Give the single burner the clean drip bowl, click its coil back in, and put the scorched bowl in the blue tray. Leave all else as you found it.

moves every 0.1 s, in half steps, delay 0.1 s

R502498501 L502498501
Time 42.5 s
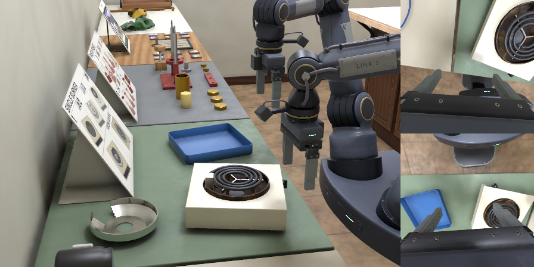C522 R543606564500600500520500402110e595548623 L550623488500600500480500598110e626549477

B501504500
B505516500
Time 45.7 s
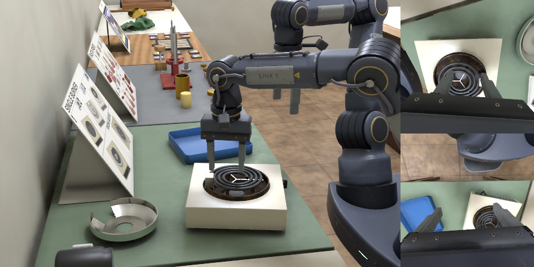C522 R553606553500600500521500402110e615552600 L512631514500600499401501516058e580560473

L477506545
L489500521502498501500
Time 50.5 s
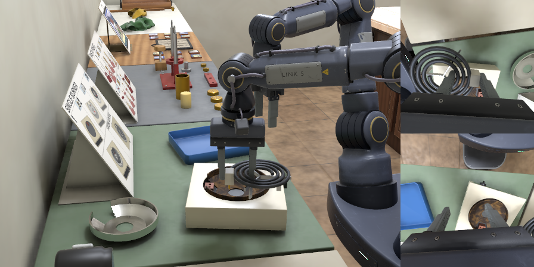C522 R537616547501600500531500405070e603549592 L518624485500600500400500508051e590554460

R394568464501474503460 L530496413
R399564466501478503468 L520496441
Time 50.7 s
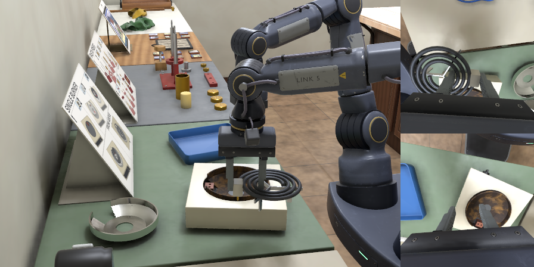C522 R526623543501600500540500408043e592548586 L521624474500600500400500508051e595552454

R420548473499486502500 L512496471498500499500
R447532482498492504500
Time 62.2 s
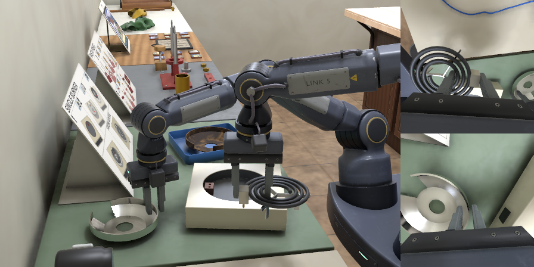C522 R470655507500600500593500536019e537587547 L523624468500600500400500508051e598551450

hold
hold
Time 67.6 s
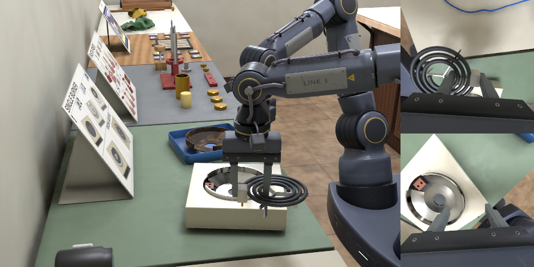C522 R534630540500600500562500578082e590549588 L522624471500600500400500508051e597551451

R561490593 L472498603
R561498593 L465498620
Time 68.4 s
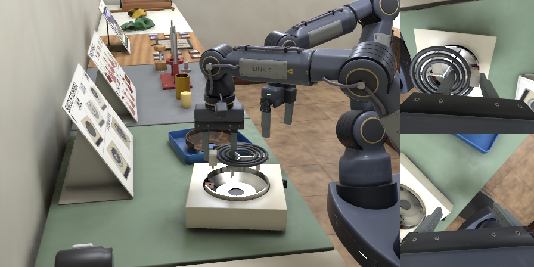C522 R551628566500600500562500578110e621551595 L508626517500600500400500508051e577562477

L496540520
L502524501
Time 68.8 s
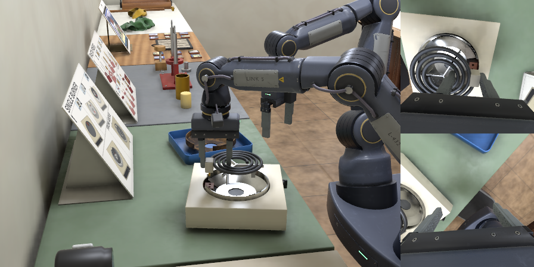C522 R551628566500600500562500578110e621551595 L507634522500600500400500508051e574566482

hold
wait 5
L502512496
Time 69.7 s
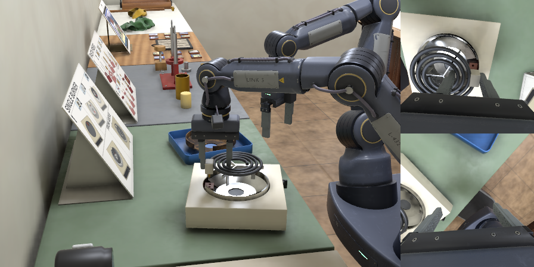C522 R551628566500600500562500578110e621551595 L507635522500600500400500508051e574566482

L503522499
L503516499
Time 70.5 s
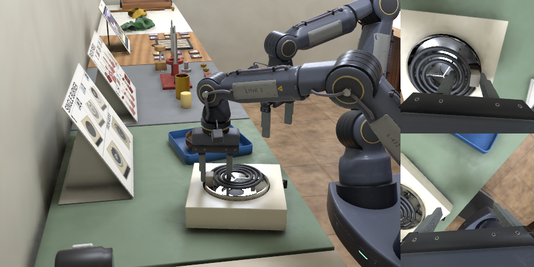C522 R551628566500600500562500578110e621551595 L507643521500600500400500508051e573567482

L503500499
L503502499500500500510
L503502499500500500507
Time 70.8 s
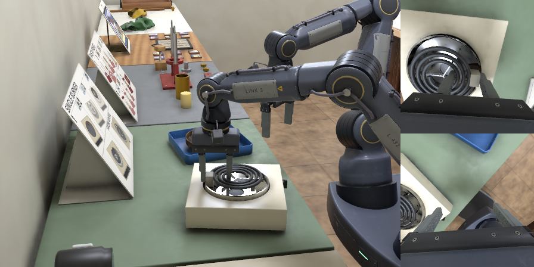C522 R551628566500600500562500578110e621551595 L507643521500600500400500508051e573567482

hold
L503498499
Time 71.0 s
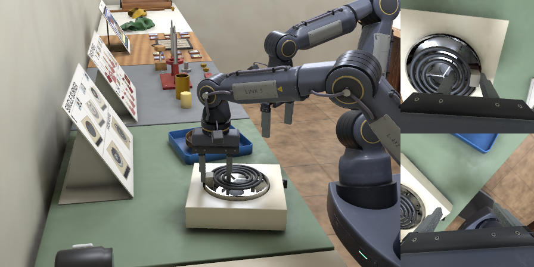C522 R551628566500600500562500578110e621551595 L507643521500600500400500508051e573567482

hold
hold
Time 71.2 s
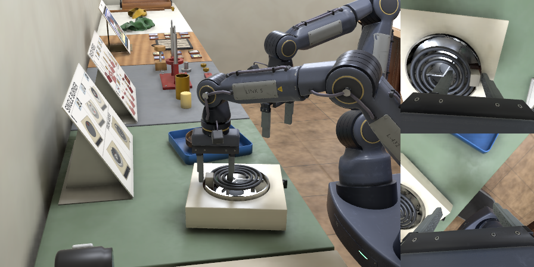C522 R551628566500600500562500578110e621551595 L507643521500600500400500508061e573567482

L503496499
L503478499
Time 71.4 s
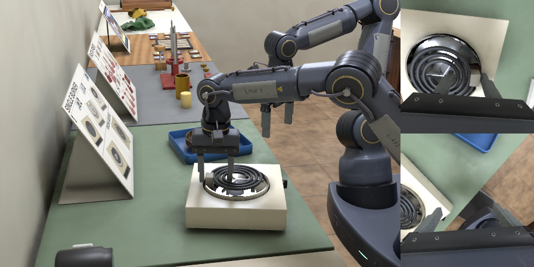C522 R551628566500600500562500578110e621551595 L507643521500600500400500508058e573567482

L503460499
L510450498
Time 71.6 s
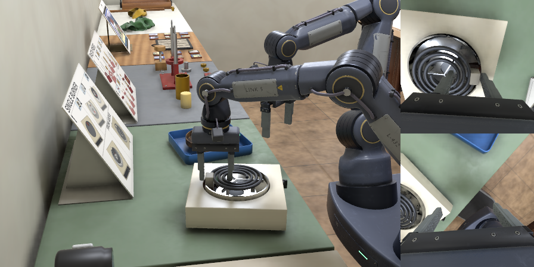C522 R551628566500600500562500578110e621551595 L507641522500600500400500508058e573567482

L519456497
L540470497
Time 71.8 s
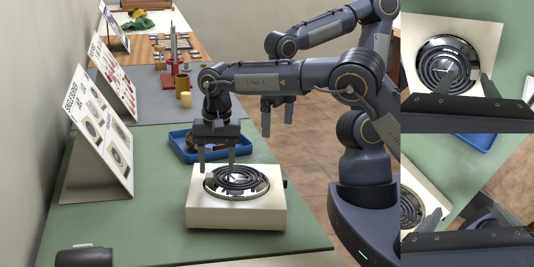C522 R551628566500600500562500578110e621551595 L508636521500600500400500508058e574566482

L557490498
L560508497e532470476
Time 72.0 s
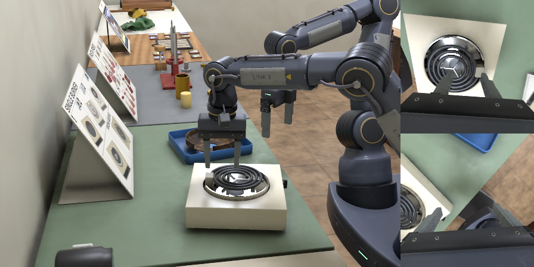C522 R551628566500600500562500578110e621551595 L512633521500600500400500508058e577563481

L547518496
L526526496
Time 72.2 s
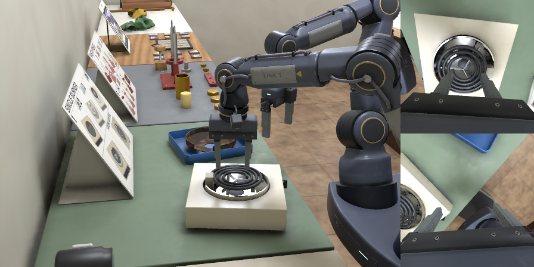C522 R551628566500600500562500578110e621550595 L518635521500600500400500508058e581560478

L512530498
L504528500
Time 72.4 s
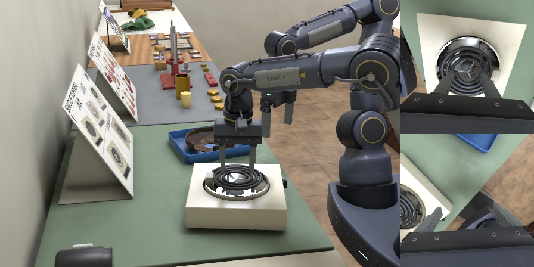C522 R551628566500600500562500578110e621550595 L520638521500600500400500508058e582559477

L503520499
R503498499 L503518499
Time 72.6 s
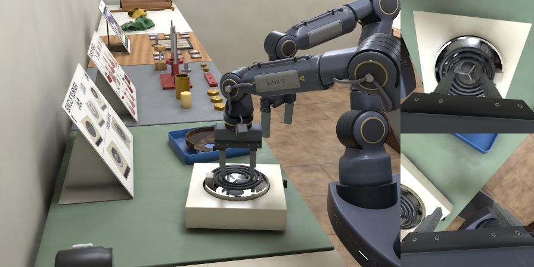C522 R551628566500600500562500578110e621550595 L520640521500600500400500508058e582559477

L503524499
L503526499
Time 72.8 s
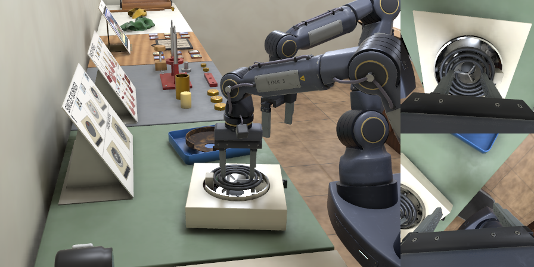C522 R551628566500600500562500578110e621550595 L520640521500600500400499508058e582559477

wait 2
L503504499
L501484498
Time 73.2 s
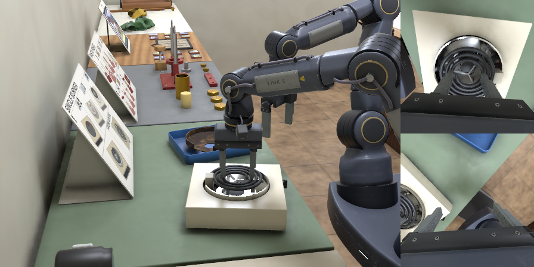C522 R551628566500600500562500578110e621550595 L520640521500600500400500508058e582559477

L486476498
L468474499
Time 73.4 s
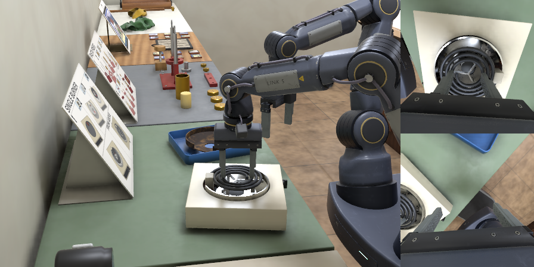C522 R551628566500600500562500578110e621551595 L520639521500600500400500508058e582559477

L450488501
L445498501
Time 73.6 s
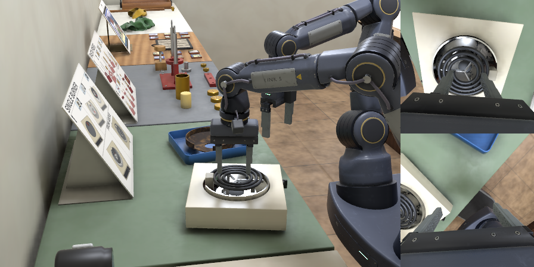C522 R551628566500600500562500578110e621550595 L517637521500600500400500508058e580561478

L457506499
L475512498
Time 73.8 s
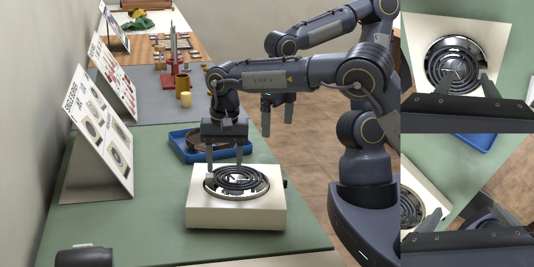C522 R551628566500600500562500578110e621550595 L511636521500600500400500508058e576564480

L492520499
L498524499
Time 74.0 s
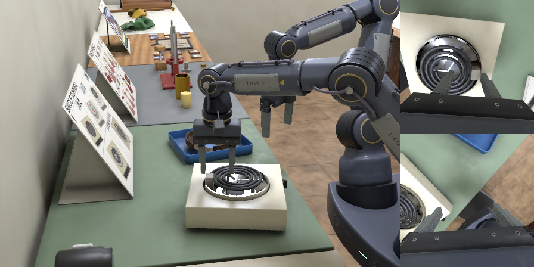C522 R551628566500600500562500578110e621550595 L507638521500600500400500508058e574566481

L501524498
L503520499
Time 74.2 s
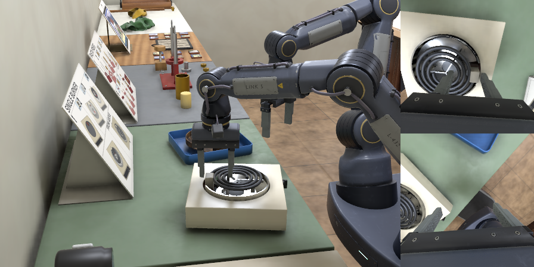C522 R551628566500600500562500578110e621550595 L507640521500600500400500508058e573567481

L503512499
hold
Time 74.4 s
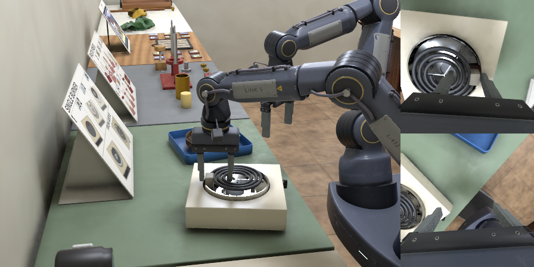C522 R551628566500600500562500578110e621550595 L507643521500600500400500508058e573567482

hold
L503498499500500500460
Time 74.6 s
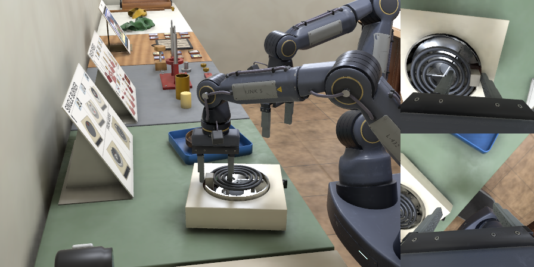C522 R551628566500600500562500578110e621550595 L507643521500600500400500508058e573568482

L503498499500500500460
L503498499500500500460
hold
L503498499500500500460
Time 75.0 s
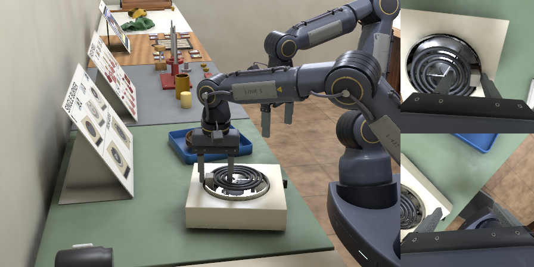C522 R551628566500600500562500578110e621550595 L507643521500600500400500508053e573568482

L503498499500500500490
L503498499500500500490
L503494499500500500490
L503492499
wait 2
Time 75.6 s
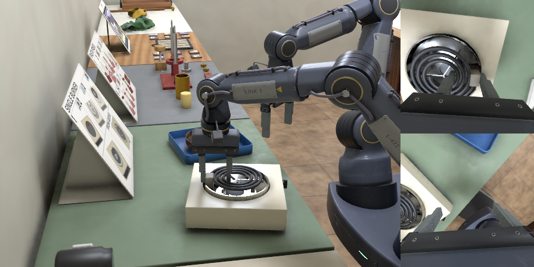C522 R551628566500600500562500578110e621550595 L507643521500600500400500508051e573568482

hold
hold
L503498499
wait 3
L503498499500500500510
L503498499500500500507
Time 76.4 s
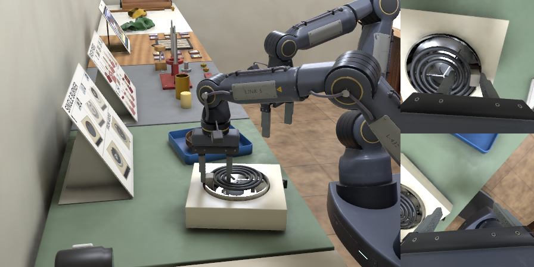C522 R551628566500600500562500578110e621550595 L507643521500600500400500508051e573568482

hold
hold
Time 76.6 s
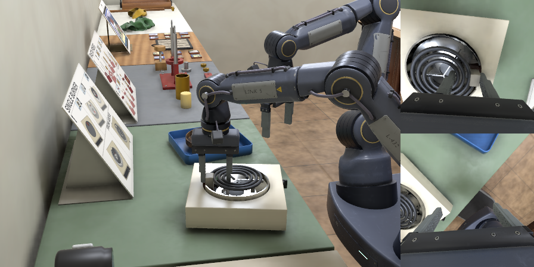C522 R551628566500600500562500578110e621550595 L507643522500600500400500508053e573568482

L503490497
L502466496
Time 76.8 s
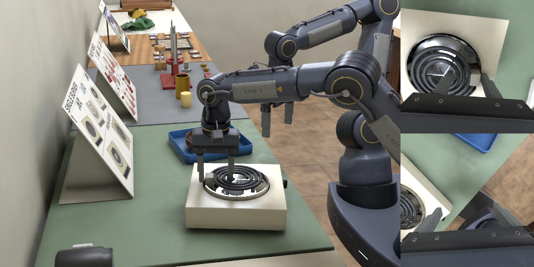C522 R551628566500600500562500578110e621550595 L507643522500600500400500508058e573568482

L504440495502500501504
L514422488
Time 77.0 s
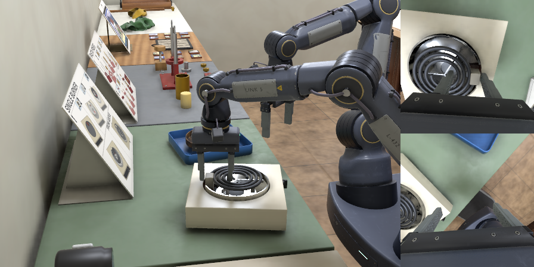C522 R551628566500600500562500578110e621550595 L507641521500600500400500508058e573567482

L531422472500502500529
L555434447
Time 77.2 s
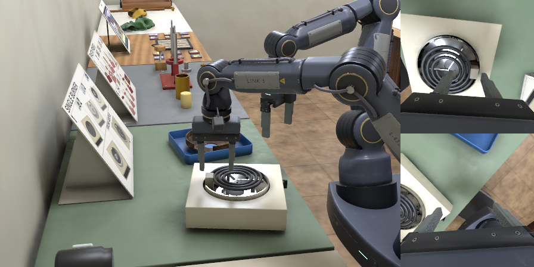C522 R551628566500600500562500578110e621550595 L508633521500600501400500508062e575565480

L578452424500500500534
L589468412
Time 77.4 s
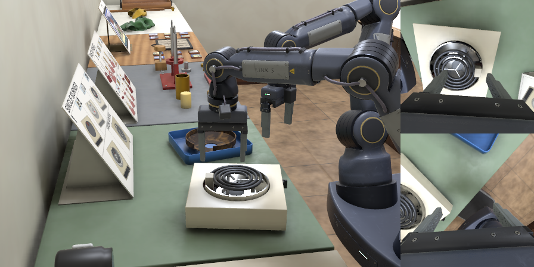C522 R551628566500600500562500578110e621550595 L511627518500600500400500509083e580560476

L592476411
L590478414
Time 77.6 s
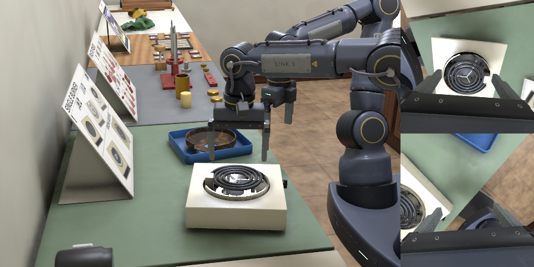C522 R551628566500600500562500578110e621550595 L522622507499600501400499509110e590553468

L577482426
L559486442
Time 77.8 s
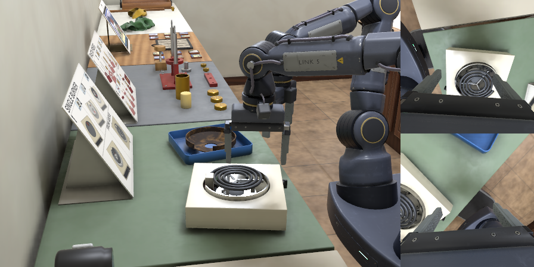C522 R551628566500600500562500578110e621550595 L531620498499600501400499509110e599549460

L537492464
L518496484
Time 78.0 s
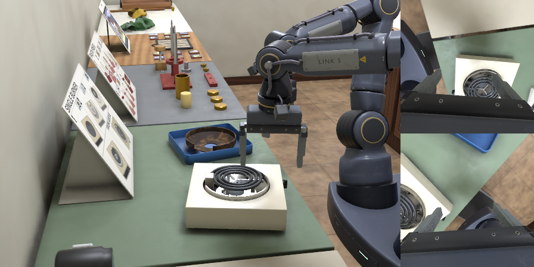C522 R551628566500600500562500578110e621550595 L537618492499600501400499509110e606547455

hold
hold
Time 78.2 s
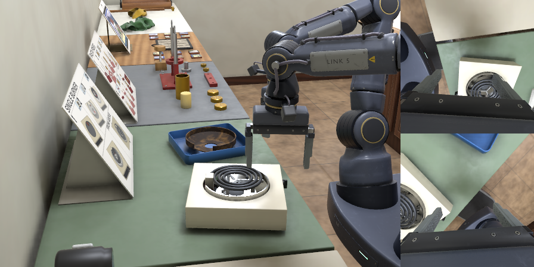C522 R551628566500600500562500578110e621550595 L539618490500600501400499509110e608547453

hold
hold
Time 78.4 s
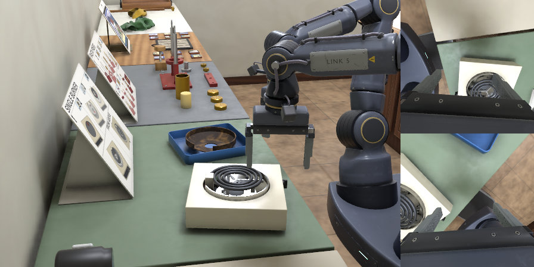C522 R551628566500600500562500578110e621550595 L539618490500600501400500509110e608547454

hold
L502498501
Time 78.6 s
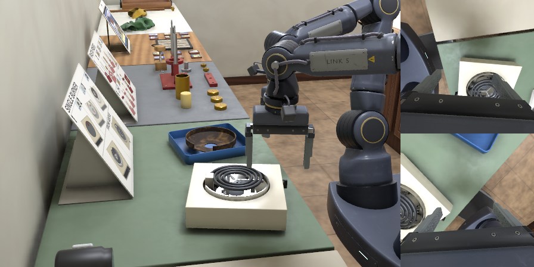C522 R551628566500600500562500578110e621550595 L539618490500600500400500509110e608547454

hold
hold
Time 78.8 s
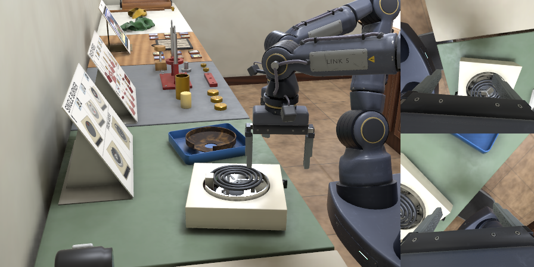C522 R551628566500600500562500578110e621550595 L539618490500600500400500509110e608547454

hold
hold
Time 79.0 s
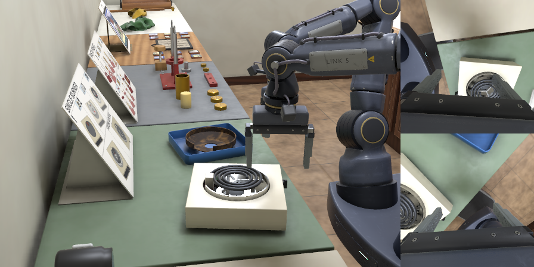C522 R551628566500600500562500578110e621550595 L539618490500600500400500509110e608547454

done
